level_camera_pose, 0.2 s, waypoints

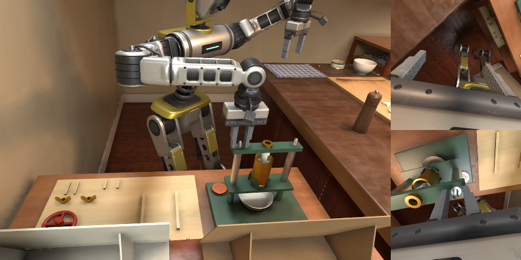R 148 431 620, 0 100 1, -99 0 -14, 27. L 405 292 1079, 0 100 0, -69 0 -72, 110. Base. Camera 703, 3 54 84, 100 -5 0
R537608405500600501401500486027 L601573520500600500431500428110 B500500500

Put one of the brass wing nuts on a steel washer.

R536602405500600501401500489027
